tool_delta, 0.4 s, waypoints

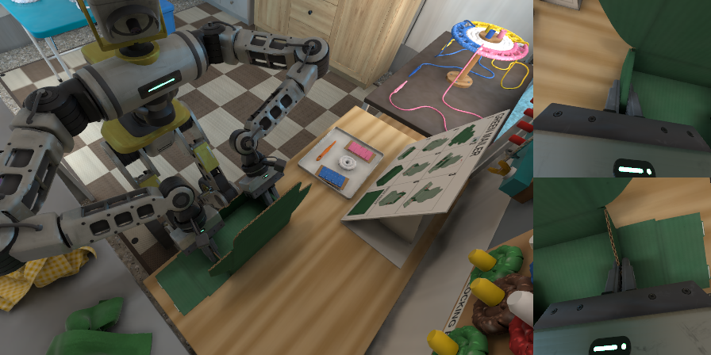R -97 669 222, 31 90 -32, -71 0 -71, 3. L 64 656 358, 46 77 -45, -71 0 -70, 10. Base. Camera 687, 5 82 57, 100 -6 0

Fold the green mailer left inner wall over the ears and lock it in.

R493501513500498500501 L483504522499500500499 B500500500
